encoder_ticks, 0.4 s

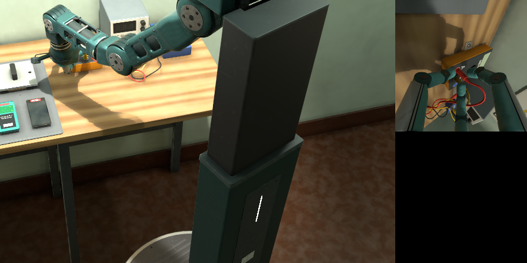R joints -12 37 57 -4 -91 62, 640 19 63, 46 -53 -71, 45 -54 71, 26, tips 0 -21 152, 19 11 152, -19 11 152. Torso joints 691. Base. Camera -767 811 1311, 51 -50 -70, -64 -76 8
1910,2467,2699,2002,1012,2748,26,0,-21,152,19,11,152,-19,11,152,691,0,0,2048

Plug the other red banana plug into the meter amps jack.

1861,2357,3016,1995,880,2780,55,0,-38,152,32,19,152,-32,19,152,691,0,0,2048
